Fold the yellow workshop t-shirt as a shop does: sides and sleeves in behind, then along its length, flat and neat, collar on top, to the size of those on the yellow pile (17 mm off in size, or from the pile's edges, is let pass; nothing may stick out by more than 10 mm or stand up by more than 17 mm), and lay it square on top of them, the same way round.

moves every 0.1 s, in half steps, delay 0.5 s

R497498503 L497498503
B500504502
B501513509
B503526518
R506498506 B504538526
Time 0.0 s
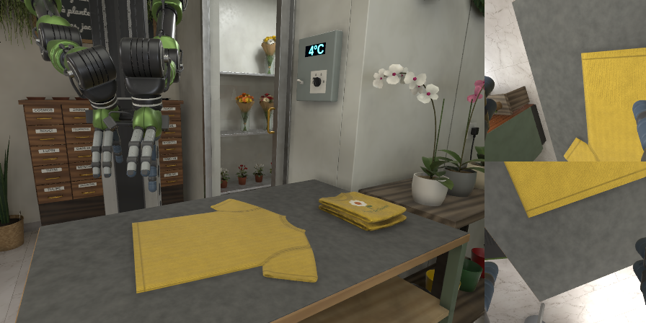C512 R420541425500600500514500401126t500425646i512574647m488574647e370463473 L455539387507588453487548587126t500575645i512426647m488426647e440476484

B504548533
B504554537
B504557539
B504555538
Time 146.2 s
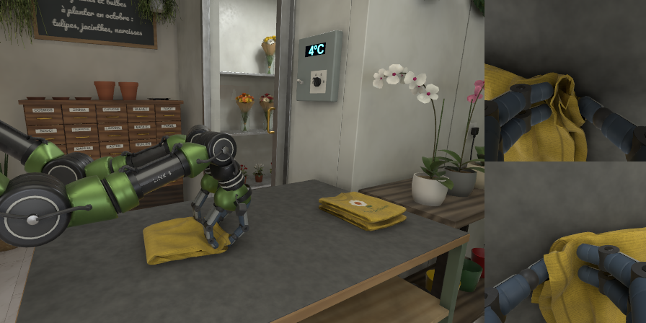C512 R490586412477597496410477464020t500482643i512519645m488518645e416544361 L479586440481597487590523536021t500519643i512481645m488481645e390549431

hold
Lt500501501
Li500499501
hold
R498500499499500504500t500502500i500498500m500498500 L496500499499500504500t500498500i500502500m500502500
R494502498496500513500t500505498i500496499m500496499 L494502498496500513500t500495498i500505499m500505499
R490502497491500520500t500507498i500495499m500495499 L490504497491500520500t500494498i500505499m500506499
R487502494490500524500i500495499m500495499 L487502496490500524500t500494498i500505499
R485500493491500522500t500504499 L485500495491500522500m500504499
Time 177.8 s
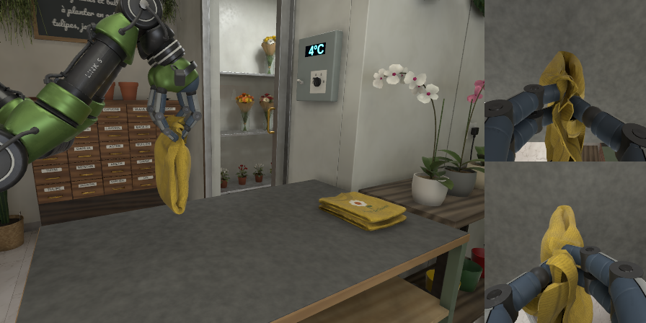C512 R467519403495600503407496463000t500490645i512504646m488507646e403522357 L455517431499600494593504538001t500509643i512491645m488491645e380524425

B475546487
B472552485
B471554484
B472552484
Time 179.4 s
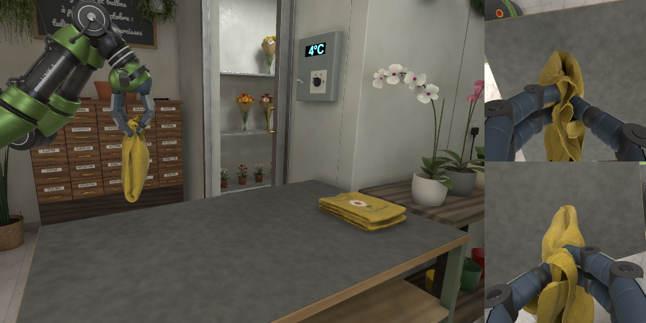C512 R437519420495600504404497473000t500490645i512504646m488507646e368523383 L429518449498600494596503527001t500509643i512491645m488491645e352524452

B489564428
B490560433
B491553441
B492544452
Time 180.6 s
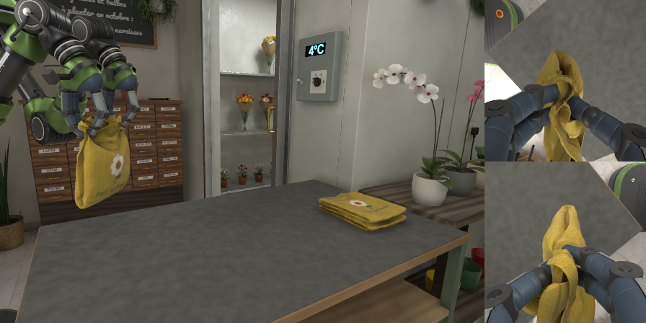C512 R416519409498600505402497519000t500490645i512504646m488507646e338523404 L422517438496600495598503481000t500509643i512491645m488491645e356524473

B513560438
R500500500500502500500 B515564432
B516566429
B516565430
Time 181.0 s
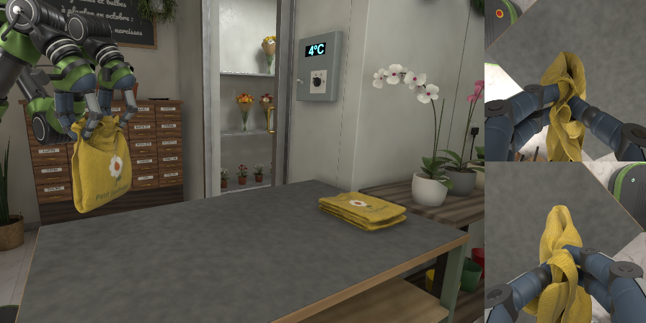C512 R415519404498600506403497525000t500490645i512504646m488507646e338523407 L423517433496600496597503475000t500509643i512491645m488491645e359524475

B515562433
B513557438
B511550446
B509541456
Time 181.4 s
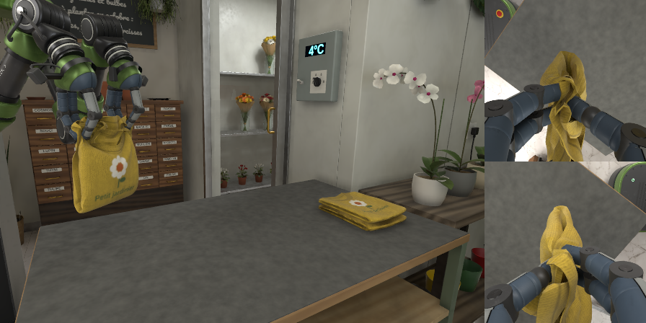C512 R417519402499600506410497544000t500491645i512504646m488507646e341523419 L430517429495600496590503457000t500508642i512491645m488491645e377524480

B506531467
B503519480
B501508492
B502504499
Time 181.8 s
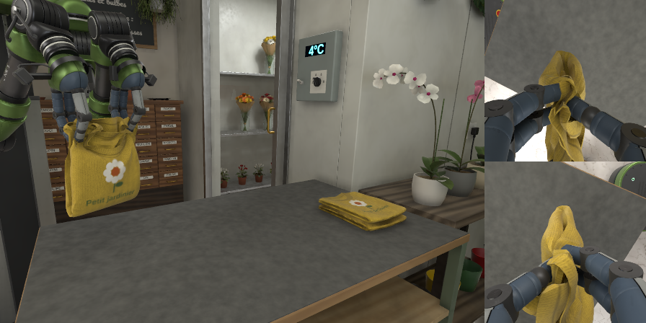C512 R416519397500600506419497559000t500491645i512504646m488507646e343523426 L434517422494600497581503442000t500508642i512492645m488491645e388524481

B503509500
B505518499
B506526498
B508532498
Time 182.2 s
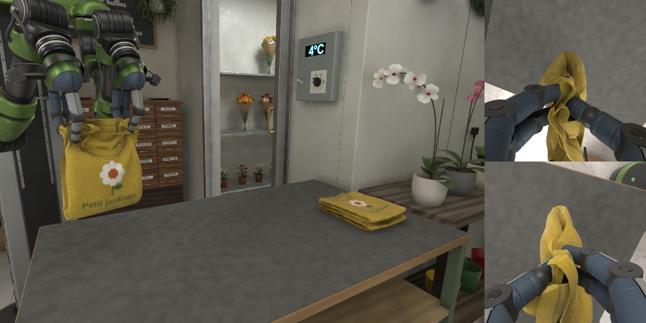C512 R416519395501600506425497567000t500491645i512504646m488507646e346523431 L436517417494600498575503434000t500508642i512492645m488491645e396524481

B510538497
B512544496
B513549496
B514554496
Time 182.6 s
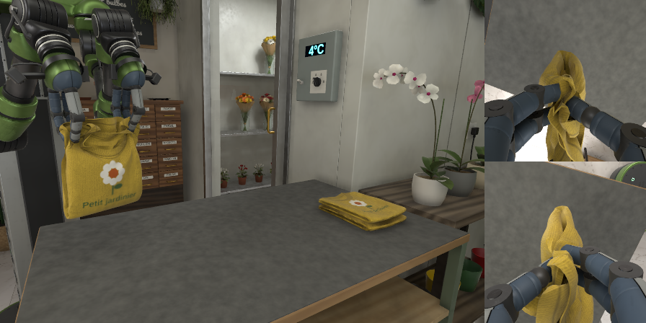C512 R418519396502600506426497567000t500491645i512504646m488507646e352523434 L439517418495600498575503434000t500508642i512492645m488491645e402524484

B515558496
B517562495
B518566495
B519569494
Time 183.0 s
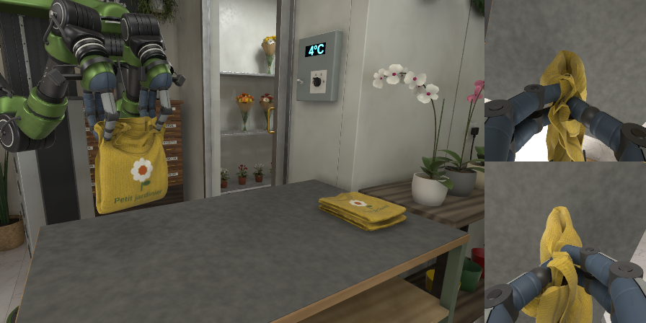C512 R433519404501600506426497568000t500491645i512504646m488507646e367523443 L453517426494600498574503433000t500508642i512492645m488491645e418524493

B519571494
B519572494
B519573495
B520574495
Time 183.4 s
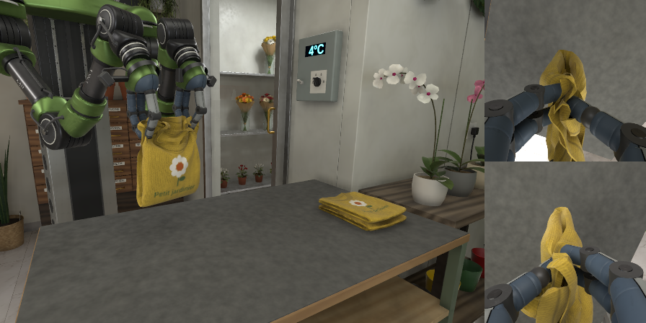C512 R451519414501600506427497568000t500491645i512504646m488507646e383523452 L471517436494600498574503432000t500508642i512492645m488491645e434524501

B520573494
B519572494
B518570495
B518568495
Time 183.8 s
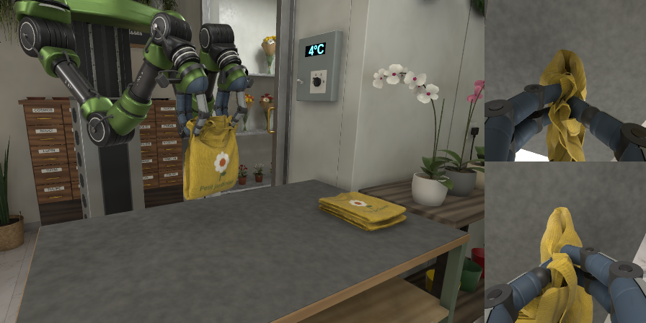C512 R476519426501600506428497570000t500491645i512504646m488507646e408523466 L497517448494600498572503431000t500508642i512492645m488491645e460524514

B518564495
B516560495
B515556496
B514552496
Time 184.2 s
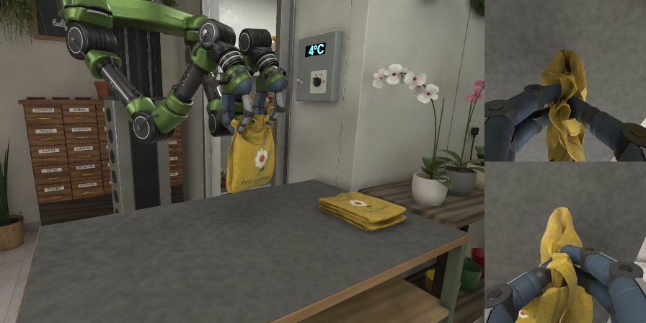C512 R502519440501600506429497571000t500491645i512504646m488507646e434523480 L523517461494600498571503430000t500508642i512492645m488491645e487524528

B513546496
B510540496
B509534497
B507528498
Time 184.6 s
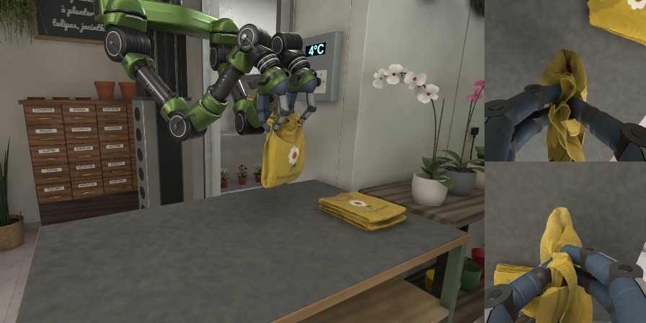C512 R525519451501600506430497572000t500491645i512504646m488507646e458523492 L547517472494600498570503429000t500508642i512492645m488491645e512524539

B506522499
B504515499
B502507499
hold
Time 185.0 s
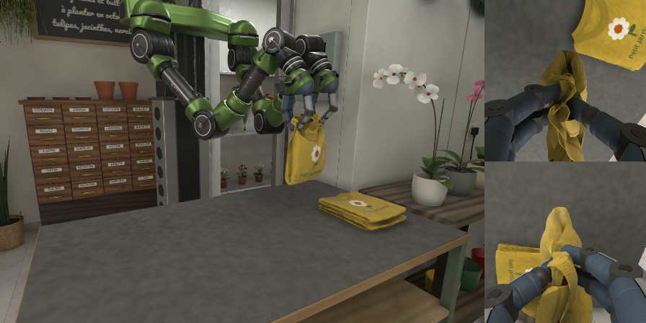C512 R542519459501600506431497573000t500491645i512504646m488507646e476523501 L564517480494600498569503428000t500508642i512492645m488491645e530524547

hold
hold
hold
hold
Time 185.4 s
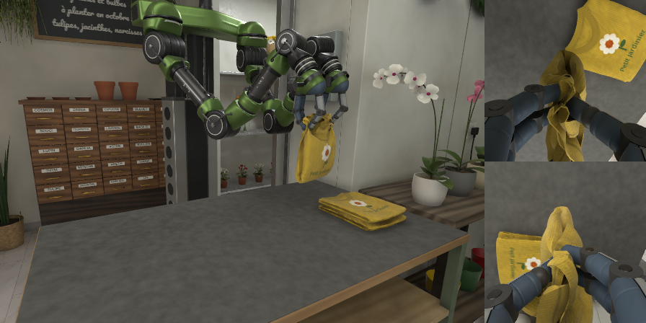C512 R550519463501600506432497573000t500491645i512504646m488507646e484523505 L572517484494600498569503428000t500508642i512492645m488491645e539524551

hold
hold
hold
hold
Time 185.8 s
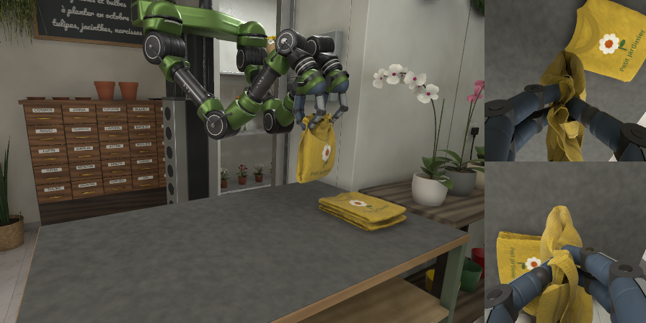C512 R550519462502600506432497573000t500491645i512504646m488507646e484523505 L572517483494600498569503428000t500508642i512492645m488491645e539524551

hold
hold
hold
hold
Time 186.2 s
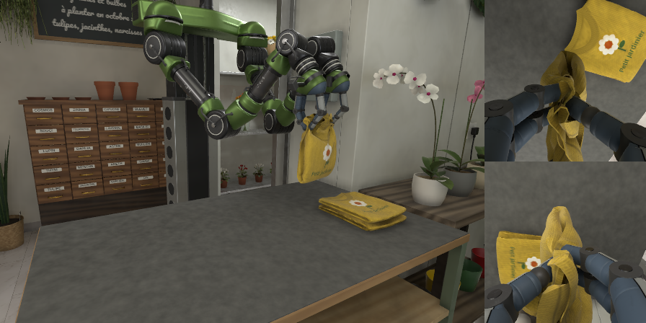C512 R550519463501600506432497573000t500491645i512504646m488507646e484523505 L572517483494600498569503428000t500508642i512492645m488491645e539524551

hold
hold
hold
hold
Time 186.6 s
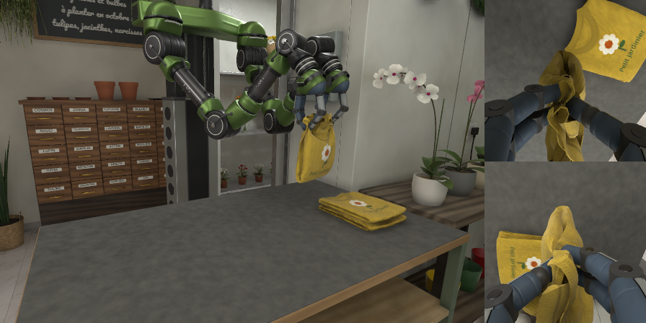C512 R550519463502600506432497573000t500491645i512504646m488507646e484523505 L572517483494600498569503428000t500508642i512492645m488491645e539524551

hold
hold
hold
hold
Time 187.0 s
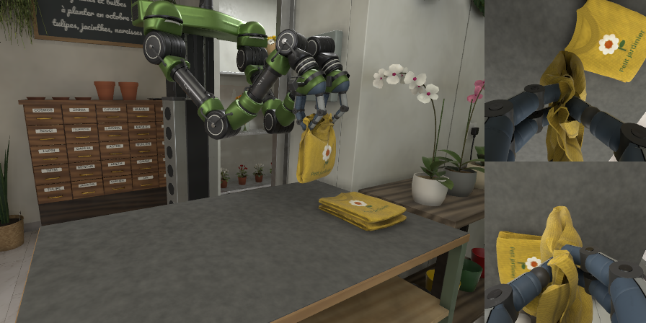C512 R550519463502600506432497573000t500491645i512504646m488507646e484523505 L572517483494600498569503428000t500508642i512492645m488491645e539524551

R502500501 L503500500
R506500499 L507500498
R512502495498502499500 L514502493498500499500
R520504491497502497500 L522502489497500497500
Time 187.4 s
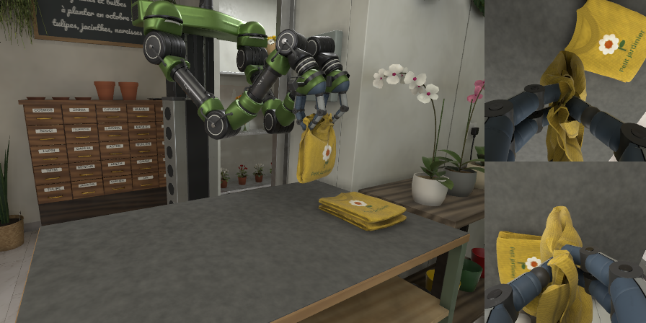C512 R550519463502600506432497573000t500491645i512504646m488507646e484523505 L572517483494600498569503428000t500508642i512492645m488491645e539524551

R530508486495504496500 L532506483
R538510482495504496500 L542506477495500496500
R547512477494506495500 L554510472493498496500
R556516473494506495500 L561512467491498495500
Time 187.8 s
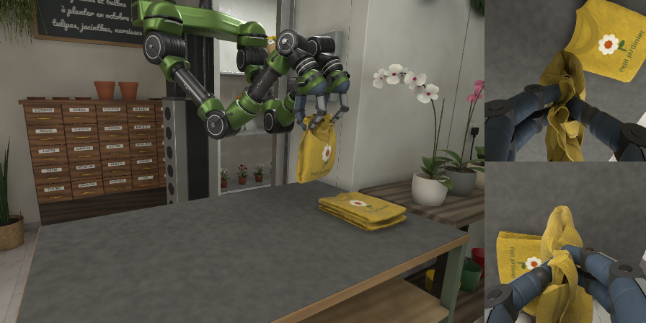C512 R550519462502600506432497573000t500491645i512504646m488507646e485523505 L573517483494600498569503428000t500508642i512492645m488491645e539524551

R565520471492508494500 L569514463491498495500
R571522467491508492500 L574514460491500495500
R572522466489508491500 L578516458489500494500
R572522466490508490500 L580518457489498494500
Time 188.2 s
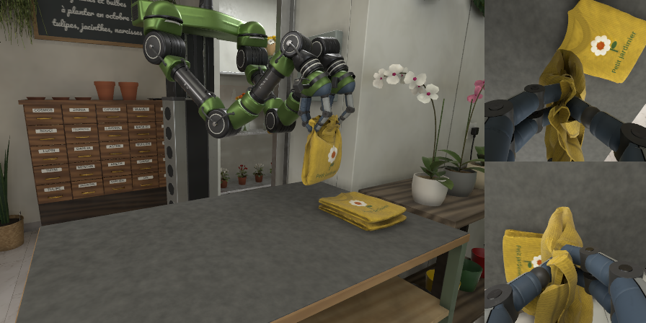C512 R555520460503600504433499574000t500491645i512504646m488507646e486522505 L577518481495600497569501428000t500508642i512492645m488491645e541523551

R569522466490508490500 L578518458489498494500
R569522466490510490500 L575516458489498491500
R565522468489510491500 L573518461489498491500
R564522469489510491500 L570516462489498491500
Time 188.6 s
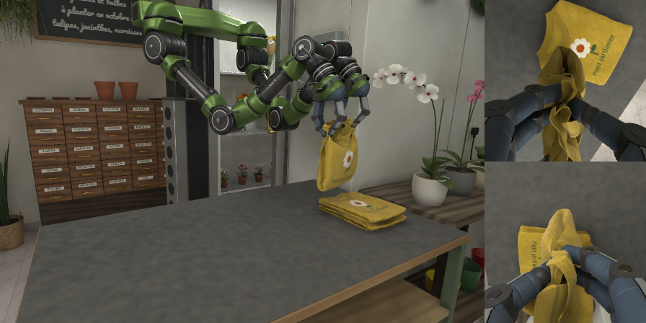C512 R565523456506600501436503576000t500491645i512504646m488507646e489518505 L588520475497600493570497428000t500508642i512492645m488491645e545520550

R561522473489508491500 L566518464489498494500
R557522474491508492500 L562516465489500494500
R552520475491508492500 L555516470489500494500
R545518477491508492500 L548514472489500494500
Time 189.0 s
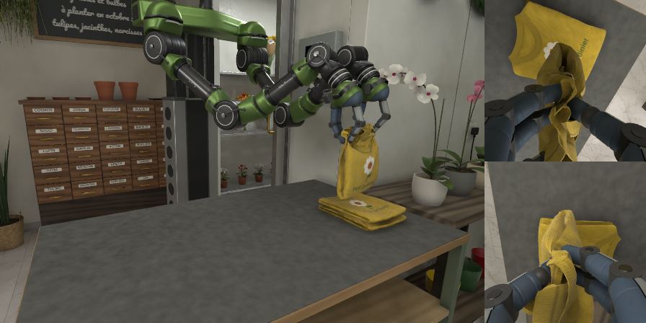C512 R576527450510599496439510579000t500491645i512504646m488506646e493514504 L600524468500599488570492429000t500508642i512492645m488491645e550516549

R538514482494506492500 L541512479492498494500
R531512487494506492500 L535510482494498495500
R524508489 L527508486494498495500
R518508491495504496500 L520504488
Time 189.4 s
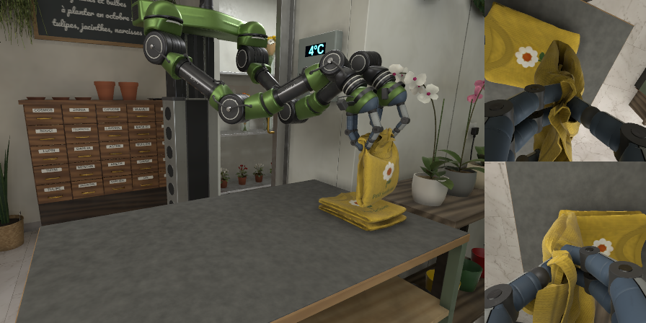C512 R588531445514598489444517581000t500491645i512504646m488506646e498507503 L613527461504598483570485430000t500508642i512492645m488491645e555512548

R511504493 L514504493
R508502496497502497500 L508500496497500497500
L503500500
hold
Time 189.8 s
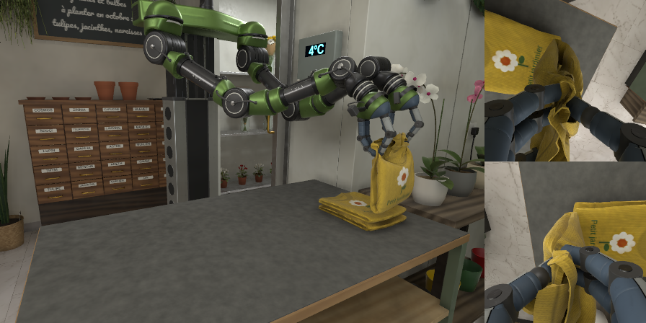C512 R594534442517597486447521582000t500491645i512504646m488506646e500504503 L619529458507598479570481431000t500508642i512492645m488491645e556510548

hold
L497498500
hold
hold
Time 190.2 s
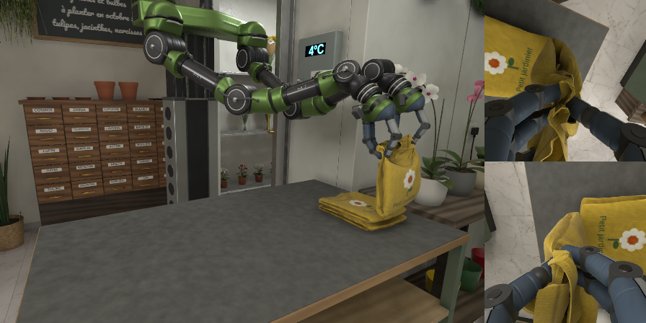C512 R597535440518597484449524583000t500491645i512504646m488506646e501502503 L622530456508597477570478432000t500508642i512492645m488491645e558509547

hold
hold
hold
L496496502
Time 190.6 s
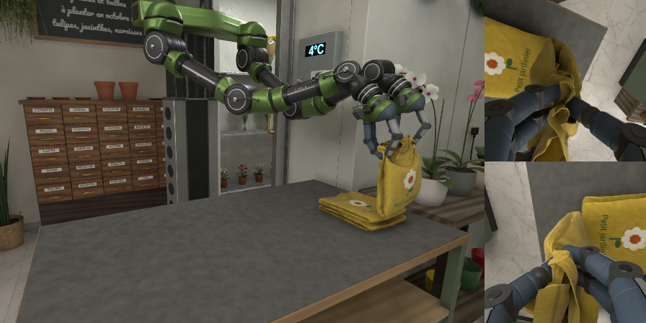C512 R597535440519597483450524583000t500491645i512504646m488506646e501501503 L623530456509597477570477432000t500508642i512492645m488491645e558509547

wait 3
R489498504 L492500501
R484500507 L487500503
R478502511 L485504503
R478502511 L485504503
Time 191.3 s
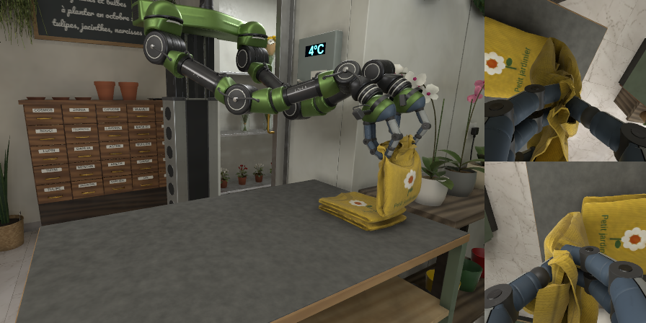C512 R597535440519597483450524583000t500491645i512504646m488506646e501501503 L623530456509597477570477432000t500508642i512492645m488491645e558509547

R481504510 L486506501
R485508509 L489508501
R489512507 L492514504
R492516506 L493518505
R492518509498500499500 L492520509498500499500
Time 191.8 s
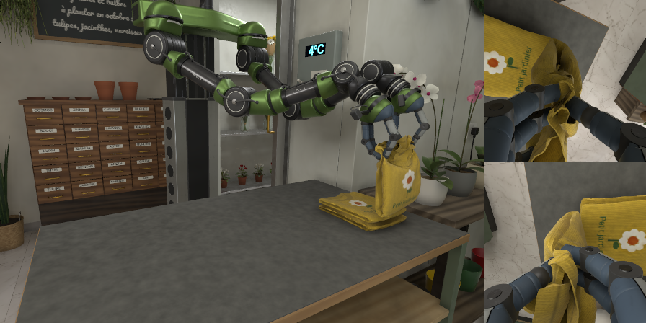C512 R596536441519597483449524583000t500491645i512504646m488506646e500504504 L621531456509597477570477432000t500508642i512492645m488491645e557510548

R491518511497500497500 L490520515496500499500
R486518520493500496500 L482520529493500496500
R482518529491500495500 L475520544491500495500
R478518536489500494500 L468520554489500494500
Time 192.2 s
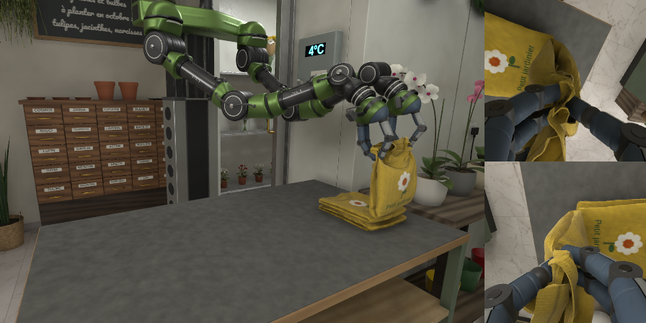C512 R593537442519597483450524583000t500491645i512504646m488506646e498507504 L620532456509597477570477432000t500508642i512492645m488491645e556511548

R476518539489500494500 L466520557489500494500
R474520541489500494500 L468522554489500494500
R475522544489500494500 L469526550489500494500
R474524541489502494500 L472528547489500494500
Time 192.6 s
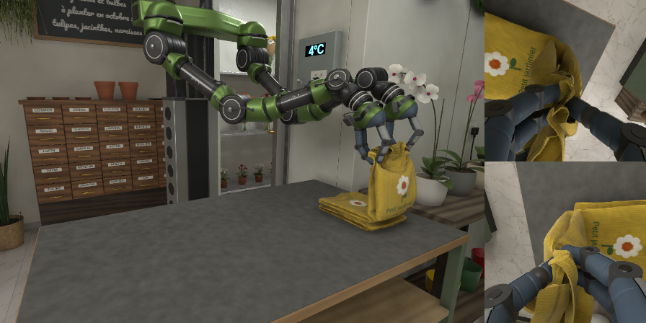C512 R593540443519596482450526582000t500491645i512504646m488506646e497510506 L619536458509596475570476432000t500508642i512492645m488491645e554515551

R476526542489500494500 L473530545489500494500
R477528541489500494500 L475530544489500494500
R476530539489500494500 L475532544489500494500
R477532538489500494500 L476534542489500494500
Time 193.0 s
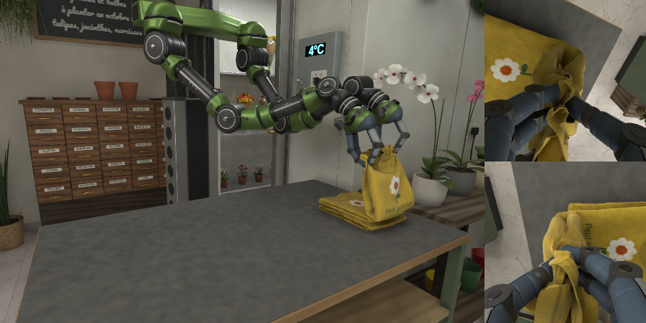C512 R589543449523594476450532581000t500491645i512504646m488506646e492519511 L614539466512594469569470434000t500508642i512492645m488491645e549526559

R478532536489500494500 L477536541491500492500
R478534536488500493500 L478538539491500492500
R479536535488500493500 L477540538489500494500
R481538533489500494500 L478542536489500494500
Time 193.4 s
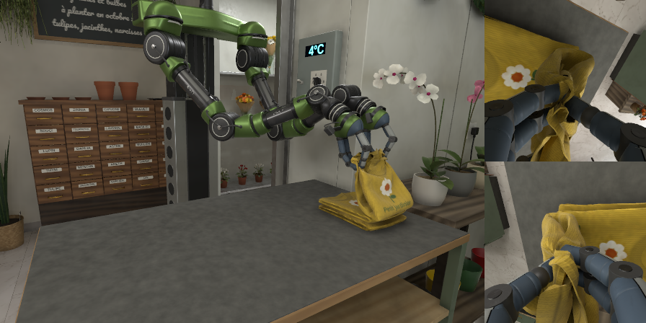C512 R586547455526592471452538579000t500491645i512504646m488506646e486527517 L610544473516592464568464436000t500508642i512492645m488491645e543534568

R482538532491500492500 L479542535489500494500
R483534527491500492500 L482540532489500494500
R484534526492500494500 L483536527491500495500
R487530523491500495500 L485534524491500495500
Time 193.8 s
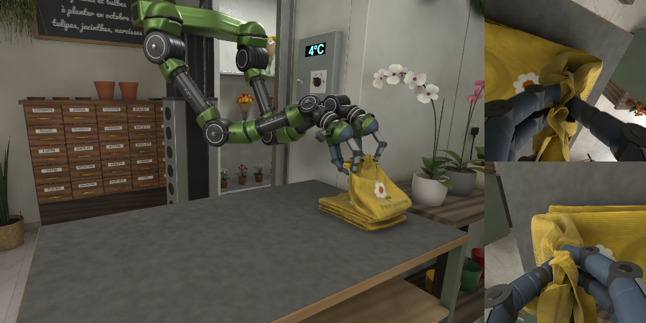C512 R583552461529589466453544576000t500491645i512504646m488506646e480533522 L607549479519589459566458438000t500508642i512492645m488491645e537540577

R489530520493500496500 L486532520492500494500
R490528518493500496500 L488530518494500495500
R490524515494500495500 L490526515494500495500
R492516509495500496500 L493518512
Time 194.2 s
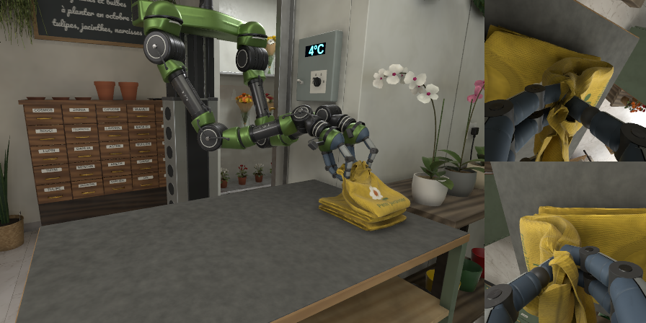C512 R580558465532586461455550574000t500491645i512504646m488506646e473537526 L604556484522586454565452441000t500508642i512492645m488491645e531545585

hold
hold
hold
hold
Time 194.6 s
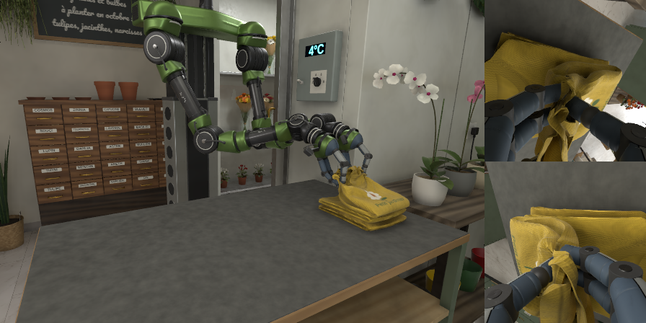C512 R579563469534584457456554571000t500491645i512504646m488506646e470540528 L602561487524584451563448443000t500508642i512492645m488491645e527547591

L497498500
hold
hold
hold
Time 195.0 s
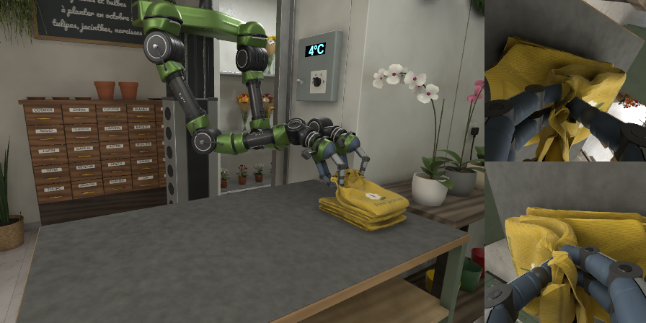C512 R578565470535582456457557570000t500491645i512504646m488506646e468541529 L602564489525582449563446444000t500508642i512492644m488491645e525548594

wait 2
L499500502
R496500502 L497502503
R496504505498500499500 L496504505498500499500
R495508506 L495508506
R492512509497500497500 L494512511497500497500
R491516511 L493516512
R490520512497500497500 L491522514497500497500
R490520512497500497500 L491522514496500499500
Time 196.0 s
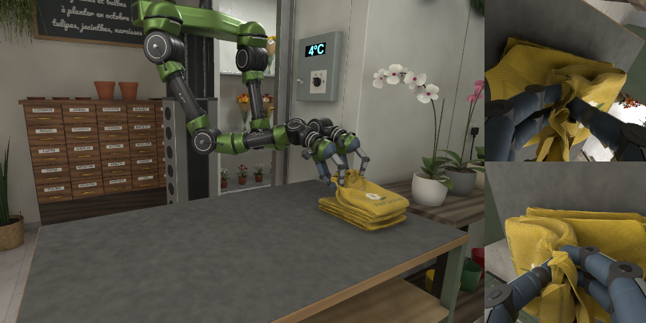C512 R578566470535582456457557570000t500491645i512504646m488506646e468541529 L602564489525582449563446444000t500508642i512492644m488491645e525548594

R491522514497500497500 L491526514496500499500
R493522512496500499500 L491526514496500499500
R491524511496500499500 L494524513497500497500
R491522511496500499500 L494524513497500497500
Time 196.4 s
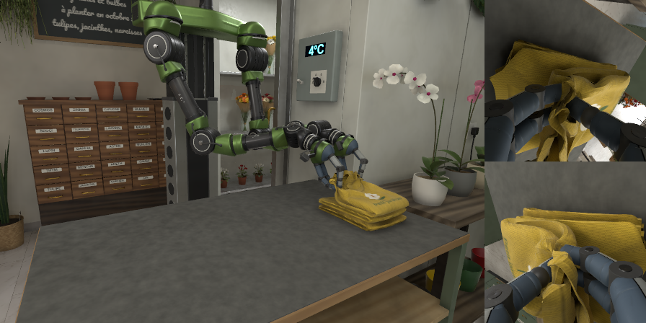C512 R577568471536581455457558570000t500491645i512504646m488506646e466542530 L601566490526582448562445444000t500508642i512492644m488491645e524549596

R491520508497500497500 L494522511497500497500
R494516508 L494518508497500497500
L496512505
R497508503498500499500 L496508505
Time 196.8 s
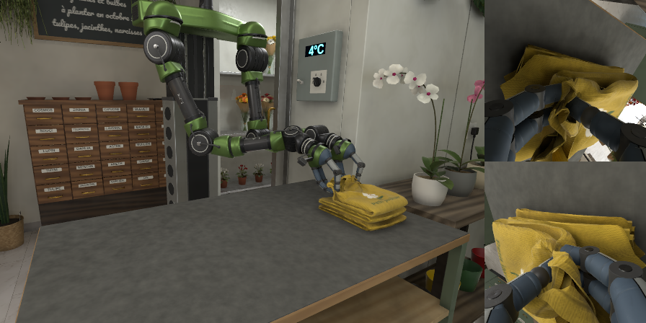C512 R576571473537580453458560568000t500491645i512504646m488506646e464543531 L600570492526580446562443446000t500508642i512492644m488492645e522549598

L497504503
hold
hold
hold
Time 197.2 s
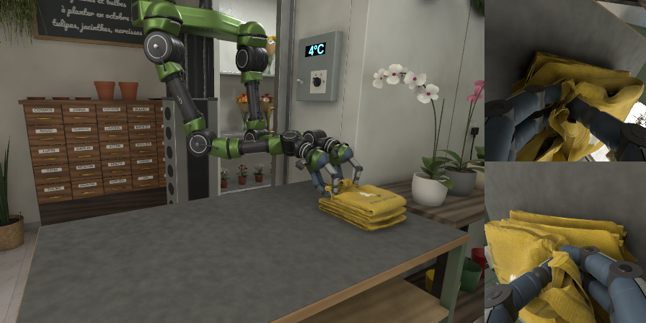C512 R575574474538579452458561567000t500491645i512504646m488506646e463543532 L599574493527579445561442446000t500508642i512492644m488492645e520550601

hold
hold
L500500500
hold
hold
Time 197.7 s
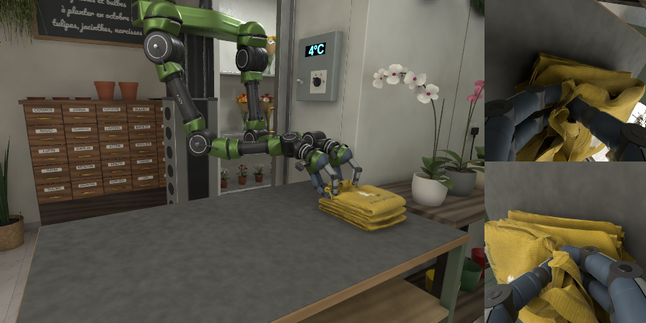C512 R575575474538579451459562567000t500491645i512504646m488506646e462544532 L599575494527579445561441447000t500508642i512492644m488492645e520550601

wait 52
R497496500504500501500 L497496500502500501500
R497492500507500504500t500518490i500488493m500488493 L497492500507500504500t500489494i500509496m500510495
R496490502512502507500t500500497i500505498m500504498 L497490500512500507500t500503500i500495500m500496500
R496488505518502510500t500485500i500519500m500517500 L497490503518500510500t500517503i500484502m500485502
R494490511523500513500t500482501i500522501m500519501 L494492508521500512500t500519503i500482502m500483502
R489492517524500515500t500482502i500519501m500517501 L491492514524500515500t500517503i500485502m500485502
R484496526526498516500t500493501i500509501m500508501 L485496521526500516500t500507501i500493500m500493500
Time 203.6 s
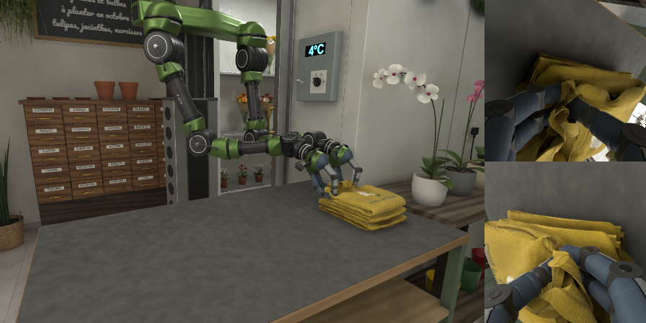C512 R575575474538579452458561568000t500491645i512504646m488506646e462544532 L599575494527579445561442446000t500508642i512492644m488492645e520550601

R479496532527500517500i500502500m500502500 L483496527529500516500i500497500m500498500
R477498538526500516500t500501500 L480498530527500514500i500499500
R474498541524500515500t500504499i500498500m500497499 L478498533524500515500t500499500
R473498545523500513500t500508498i500494499m500494499 L475498537523500513500
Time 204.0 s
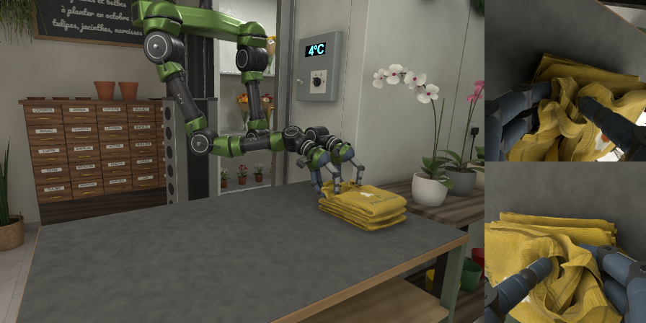C512 R575574475533585459456552573028t500477645i512521646m488522646e464543531 L599574494523585453564450441028t500524645i512478646m488478647e522549599

R469496547520500511500t500510497i500492498m500492498 L476496539518500512500
R469494547516500508500t500506499i500495499m500494499 L476494539515500510500
R469492547514500509500t500494502i500505501m500504501 L474494541514500509500
R470488546511500506500 L476488539511500506500
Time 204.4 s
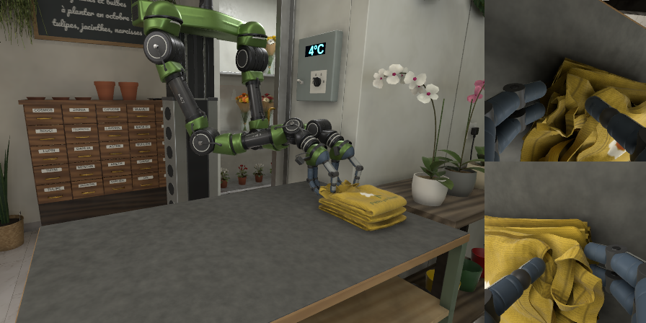C512 R571574480525593472452537579037t500472645i512526646m488526646e466542531 L596574499515593466568465435037t500528646i512474646m488474647e524549596

R473480542509500505500 L477482535509500505500
R477470535 L482470529
R483458524 L488460521
R490448510t500499500m500501500 L495448512
